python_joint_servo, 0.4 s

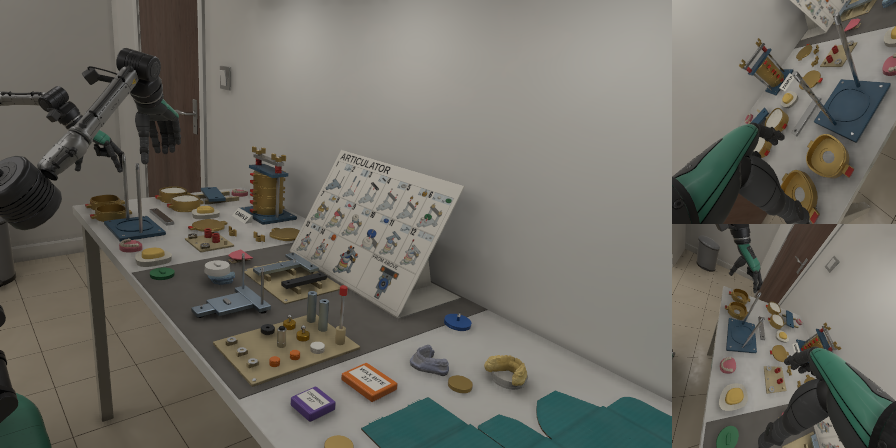R joints 92 71 -40 102 109 -93 -20, 480 -293 273, 2 1 -100, 57 82 1, 96, tips 15 -12 123, 21 106 124, 4 106 125, -13 107 122, -28 104 102. L joints 130 72 -101 132 78 -67 39, 475 182 143, 3 7 -100, -92 40 0, 96, tips 15 11 123, 23 -106 124, 6 -106 125, -10 -40 66, -21 -39 60. Torso joints 154. Base. Camera 90 -1473 513, 59 75 -31, 80 -60 6
right.servo_j([1.612, 1.246, -0.705, 1.774, 1.905, -1.623, -0.343])
right.gripper.move(0.096)
right.move_thumb(0.015, -0.012, 0.123)
right.move_index(0.021, 0.106, 0.124)
right.move_middle(0.004, 0.106, 0.125)
right.move_ring(-0.013, 0.107, 0.122)
right.move_little(-0.028, 0.104, 0.102)
left.servo_j([2.261, 1.258, -1.771, 2.299, 1.368, -1.170, 0.679])
left.gripper.move(0.096)
left.move_thumb(0.015, 0.011, 0.123)
left.move_index(0.023, -0.106, 0.124)
left.move_middle(0.006, -0.106, 0.125)
left.move_ring(-0.010, -0.040, 0.066)
left.move_little(-0.021, -0.039, 0.060)
torso.move(0.154)
base.move(0.000, 0.000, 0.000)

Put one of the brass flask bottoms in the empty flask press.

right.servo_j([1.614, 1.246, -0.703, 1.775, 1.906, -1.625, -0.341])
left.servo_j([2.140, 1.128, -1.894, 2.269, 1.166, -0.990, 0.721])
left.move_thumb(0.015, 0.012, 0.123)
left.move_middle(0.005, -0.106, 0.125)
left.move_ring(-0.010, -0.041, 0.066)
left.move_little(-0.021, -0.039, 0.061)
